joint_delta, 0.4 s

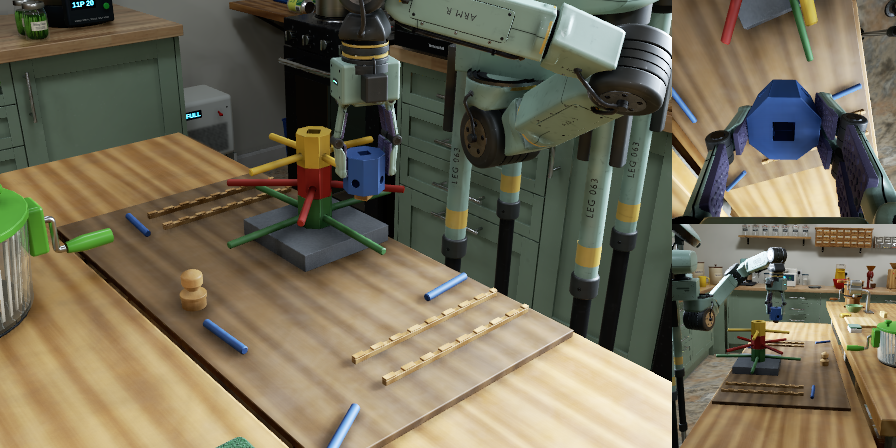R joints -60 118 59 114 51 103 59, 572 -50 222, 1 0 -100, -82 57 0, 55. Torso joints 601. Base. Camera 1437 552 621, -72 -54 -43, -60 80 -1

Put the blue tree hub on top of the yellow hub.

R651531445476443534197492 T501 B500500500
